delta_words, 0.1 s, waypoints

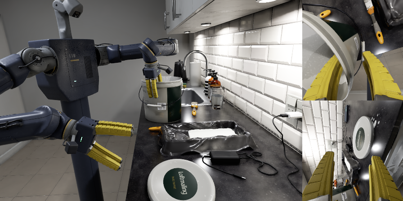R -92 288 508, 92 40 -1, -40 92 1, 95. L 13 239 984, 10 97 24, -39 26 -89, 56. Camera 409, -2 27 96, 100 6 0

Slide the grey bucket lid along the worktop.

R right 15 down 5 near 3 tipright 1 close 25 L up 19 near 1 tipaway 1 tipright 1 close 1
